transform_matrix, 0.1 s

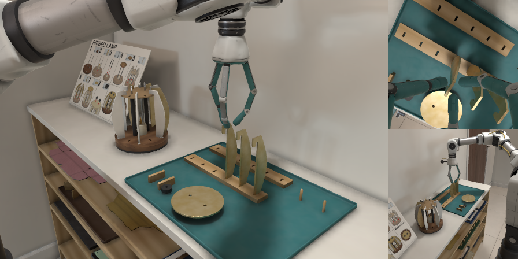R 571 -206 176, 0 0 -100, 6 -100 0, 19, tips 0 -16 200, 14 8 200, -14 8 199. Base. Camera 59 -779 478, 54 75 -39, 81 -58 -1
matrix: 0.998 0.065 0.005 0.571 0.065 -0.998 -0.002 -0.206 0.004 0.002 -1.000 0.176; gripper: 0.019; thumb: 0.000 -0.016 0.200; index: 0.014 0.008 0.200; middle: -0.014 0.008 0.199
base: 0.000 0.000 0.000

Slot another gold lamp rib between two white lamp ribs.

matrix: 0.998 0.065 0.007 0.571 0.065 -0.998 -0.002 -0.206 0.006 0.003 -1.000 0.168; index: 0.014 0.008 0.199; middle: -0.013 0.008 0.199
